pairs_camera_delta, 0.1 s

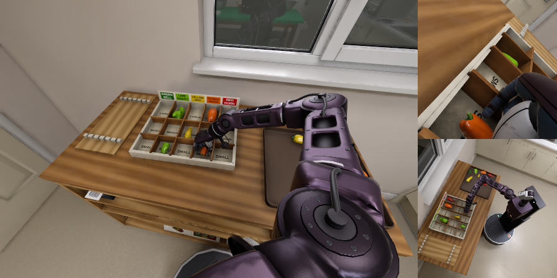R -26 50 686, 0 66 75, -99 -11 10, 20, tips 13 16 105, 13 61 106, 6 37 53, -8 36 47, -19 35 43. Base. Head -34 49. Camera 583, 0 -66 -75

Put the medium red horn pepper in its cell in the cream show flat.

position x=+0 y=-7 z=-8 grip=+5 thumb thumb_x=+0 thumb_y=-2 thumb_z=+0 index index_x=+0 index_y=+4 index_z=+0 middle middle_x=+0 middle_y=-1 middle_z=+7 ring ring_x=+0 ring_y=-1 ring_z=+5 little little_x=+0 little_y=-1 little_z=+3 | base forward=+0 left=+0 turn_left=+0.0
